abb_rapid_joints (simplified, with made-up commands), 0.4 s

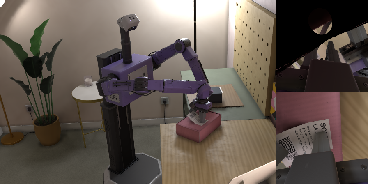R joints 105 0 62 50 -32 -96 -15, 612 -10 88, 1 0 -100, 100 -5 1, 0. L joints 128 2 6 97 113 -84 15, 534 12 122, 11 -98 -18, 77 -3 64, 22. Torso joints 662. Base. Camera 1429 -1464 1063, -61 68 -42, 77 64 -8
T_ROB_R: MoveAbsJ [105.0,0.0,62.5,49.9,-31.8,-95.5,-14.9], v10, fine, tool0;
T_ROB_R: g_MoveTo 0.0;
T_ROB_L: MoveAbsJ [127.5,1.9,6.4,97.2,113.4,-84.4,15.2], v10, fine, tool0;
T_ROB_L: g_MoveTo 22.1;
Set_torso [662.3];
Set_base [0.0,0.0,0.0];

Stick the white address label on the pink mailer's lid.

T_ROB_R: MoveAbsJ [104.5,-0.3,62.3,49.3,-31.9,-95.5,-15.2], v10, fine, tool0;
T_ROB_L: MoveAbsJ [130.8,4.8,2.6,99.1,111.1,-88.3,18.6], v80, fine, tool0;
Set_torso [661.4];
